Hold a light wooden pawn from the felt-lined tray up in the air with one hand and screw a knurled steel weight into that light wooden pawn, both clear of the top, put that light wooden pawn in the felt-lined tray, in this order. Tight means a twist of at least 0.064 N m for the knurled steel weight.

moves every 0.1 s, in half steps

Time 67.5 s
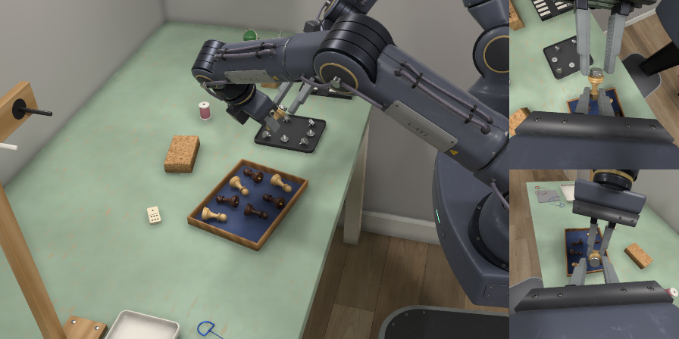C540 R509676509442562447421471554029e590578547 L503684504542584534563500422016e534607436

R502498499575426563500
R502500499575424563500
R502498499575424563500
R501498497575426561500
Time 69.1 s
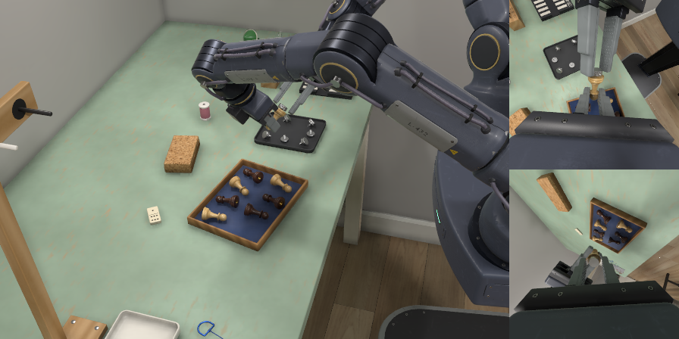C540 R509676509438560449576560478029e598591567 L503684505542584534563500422016e534606436

R501498497569430557492
R503498497544456537500
R503498497519482516500
hold
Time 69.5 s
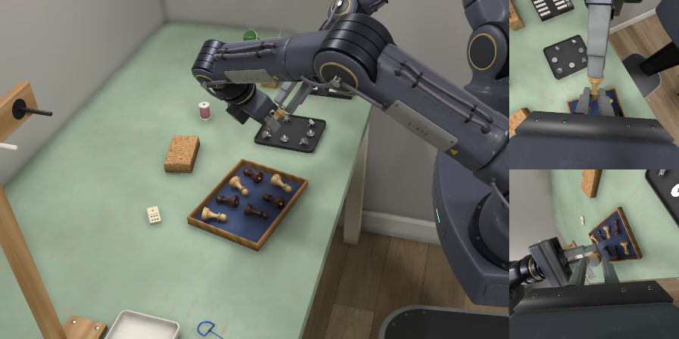C540 R509676509438559448555580525029e600595571 L503684505542584534563500422016e534606436

hold
R502500499499500498492
hold
hold
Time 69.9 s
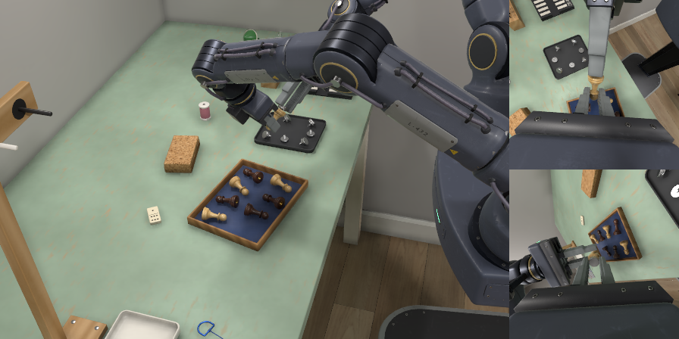C540 R509676509439559448555579525019e599595571 L503684505542584534563500423016e534607436

R501498497497504497500
R501498497474528478492
R502498499446556454500
R502500499430572441500
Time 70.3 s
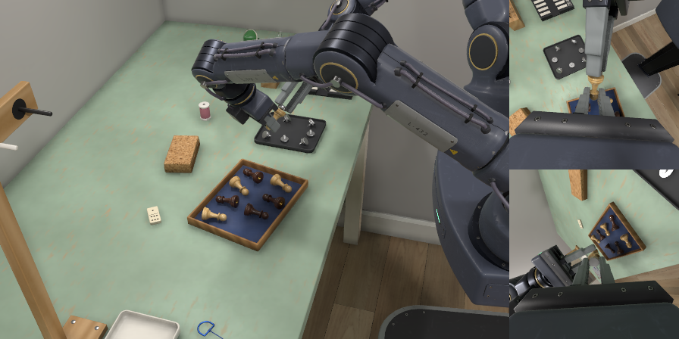C540 R509676509438560449570571498019e599593569 L503684505542584534563500423016e534607436

R502500499425576437500
R502500499425576437500
R501500497427574438500
R501500497428574440500
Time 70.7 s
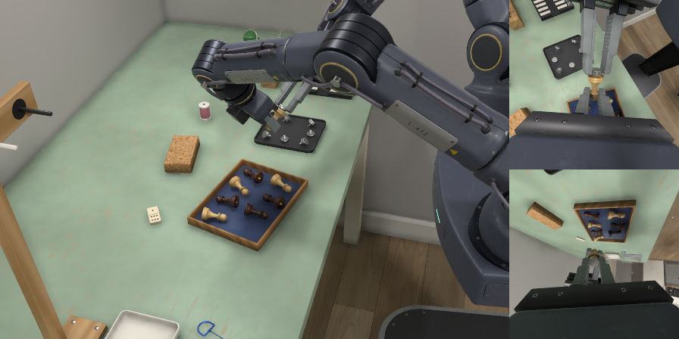C540 R508676509438561450571515431019e597587563 L503684505542584534563500423016e534607436

R503498497426576436500
R504500499427574438500
R503498497425576437500
R503500497425576437500
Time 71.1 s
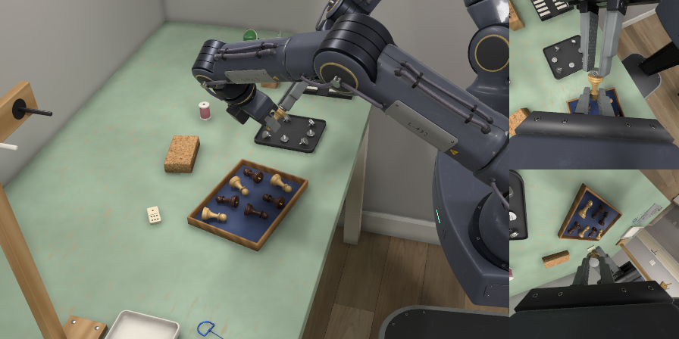C540 R509676509440562450517449416019e594582555 L503684504542584534563500422016e534606436

R503500497427574438500
R503500497427574438500
R503500497426576436500
R502498495426574436500
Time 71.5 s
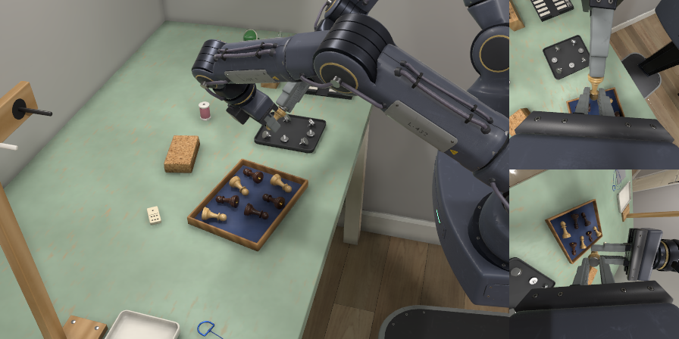C540 R509676509441563449449422463019e592579550 L503684504542584534563500422016e534607436

R502498495426574436500
R502498495425576437500e493498492
R503498497425576439500
R503500497425576437500
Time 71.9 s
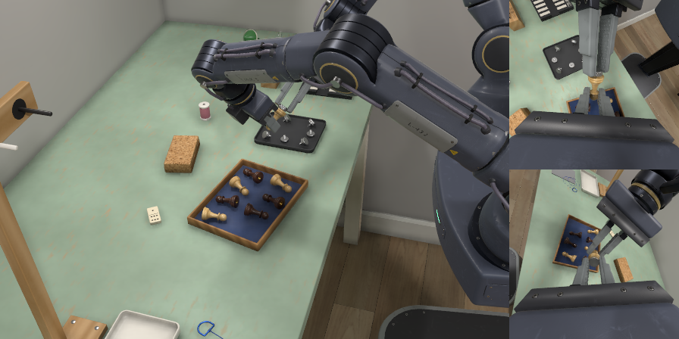C540 R509676509441562448419455538019e591578547 L503684504542584534563500422016e534607436

R503498497425574437500
R502498495425574437500
R503498497425574437500
R501498497425574437500
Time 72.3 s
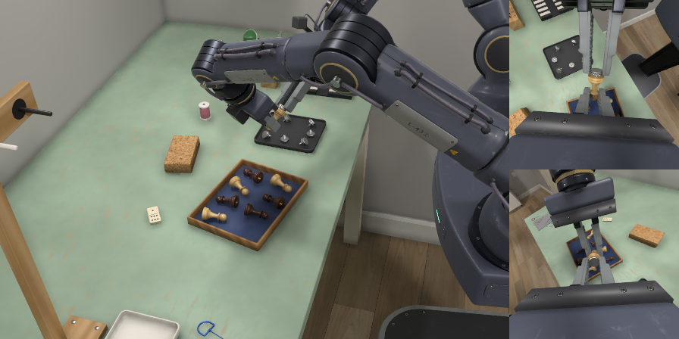C540 R509676509441560447449523583019e589577545 L503684504542584534563500422016e534607436

R501498497425574437500
R501498497425574439500
R501498497423576437500
R501498497425576439500
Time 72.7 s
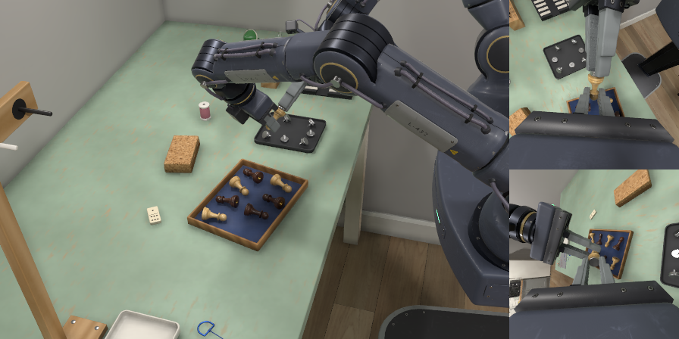C540 R509676509439559447516574565019e588576544 L503684504542584534563500423016e534607436

R501498497428572440510
R502498499453548460500
R500500500479520484500
R502500499497504497500
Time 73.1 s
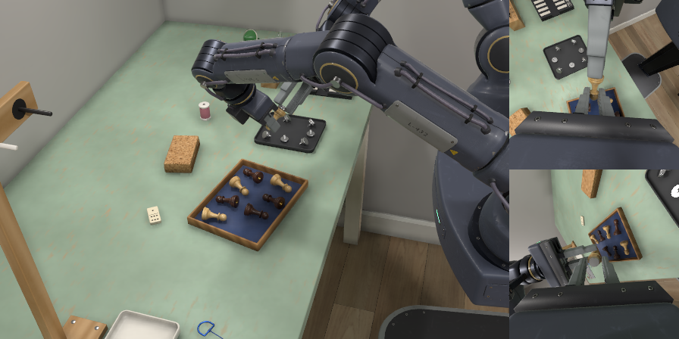C540 R508676509438559448556579524029e588576543 L503684504542584534563500422016e534607436

hold
R501498497
hold
hold
hold
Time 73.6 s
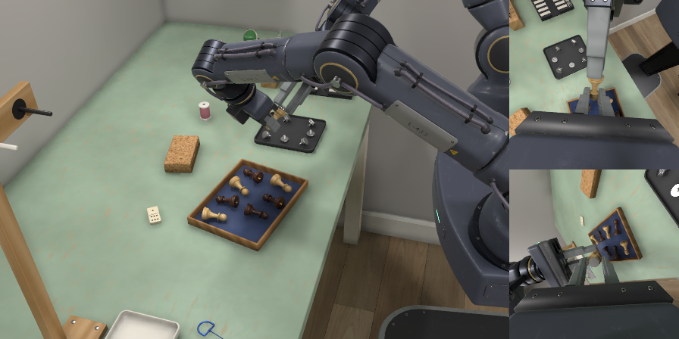C540 R508676509438559448556579524029e588576543 L503684504542584534563500422016e534607436

R503498497529470525500
R503498497560438552500
R502498499575426561500
R501498497575424563500
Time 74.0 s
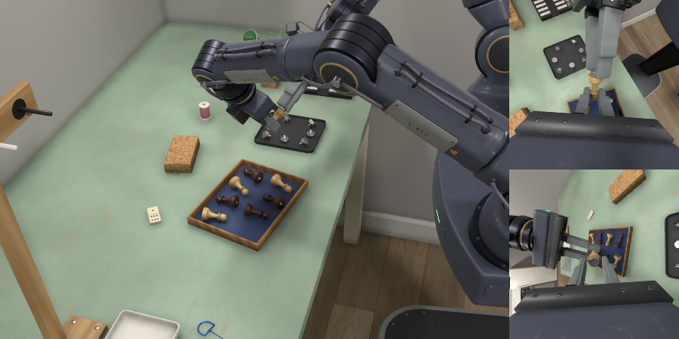C540 R508676509439559447508571570029e588576543 L503684504542584534563500422016e534607436

R503498497575424563500
R504500499575424563500
R502500499575424563500e503506514
R501500497575424563500
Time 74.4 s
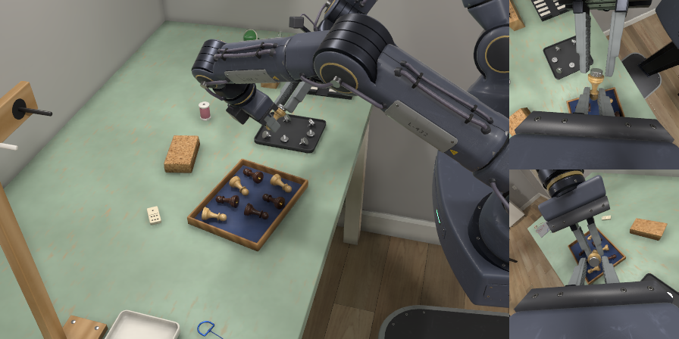C540 R509676509441561446442515580029e589577545 L503684504542584534563500422016e534607436

R503498497575424563500
R504498499575424563500
R502498499576424565500
R502500499575426563500
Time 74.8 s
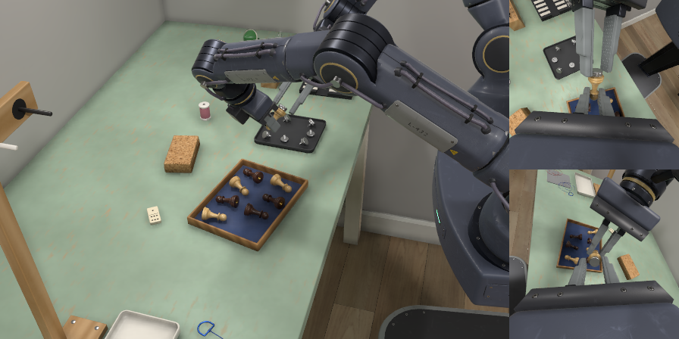C540 R509676509442562447419449529029e590578547 L503684504542584534563500422016e534607436

R501500497575424563500
R501498497575424561500
R501498497575426561500
R502498499575426563500
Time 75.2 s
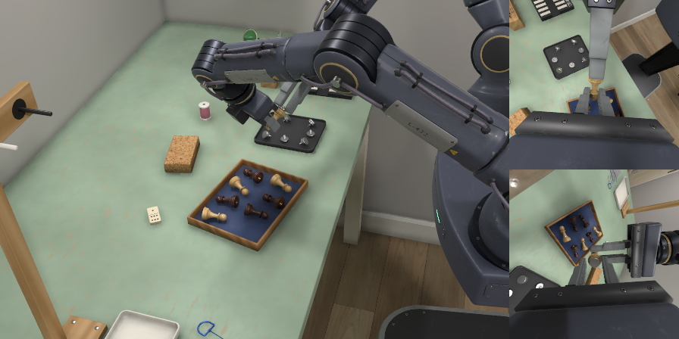C540 R509676509441563450456423454029e592579549 L503684504542584534563500422016e534607436

R502498499575424563500e509516529
R502498499573424562500
R502498499575422563500
R501498497575424563500
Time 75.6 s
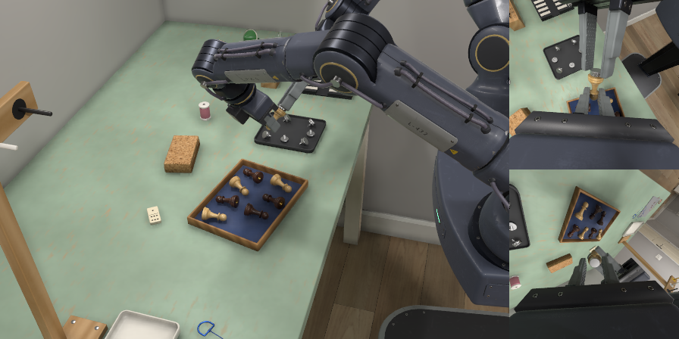C540 R509676509440563450524455414029e594581555 L503684505542584534563500422016e534606436

R500498496574426564500
R501498497576424565500
R502498499573424562500
R501498497573424562500
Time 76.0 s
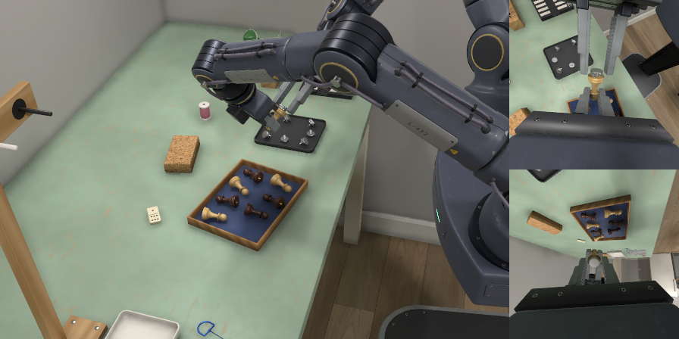C540 R508676509439561450574523437029e597587563 L503684505542584534563500422016e534606436

R501498497575424563500
R501498497575426563500
R503498497572428560500
R503498497566432556492
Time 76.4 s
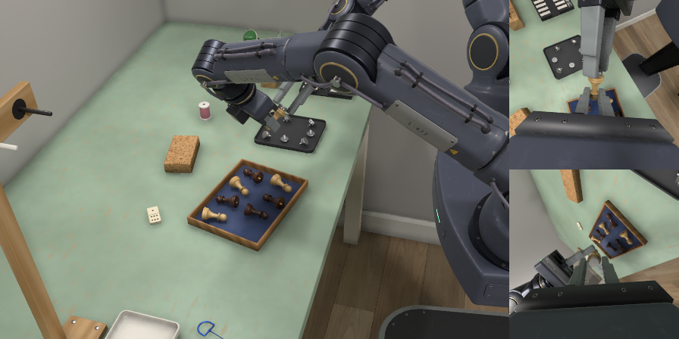C540 R508676509438560449567574506029e599593569 L503684505542584534563500422016e534606436

R501498497545454539500
R501500497519482516500
R501498497503496503492
R503498497499500498492
